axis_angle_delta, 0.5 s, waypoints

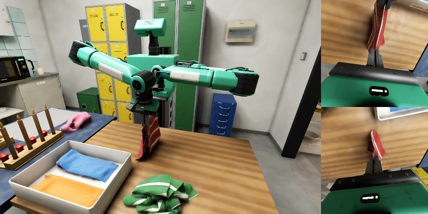R 519 107 187, -19 -8 -98, 1 -100 8, 4. L 397 111 189, 17 -8 -98, -1 -100 8, 3. Base. Camera 1081 339 516, -89 -25 -38, -27 96 0

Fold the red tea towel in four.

right position: 0.0 3.5 -3.1; rotation: -0.62 -0.57 0.53 0.3; gripper: 0.0
left position: -0.1 3.4 -3.2; rotation: -0.60 -0.36 -0.72 0.3; gripper: 0.0
base: 0.0 0.0 0.0
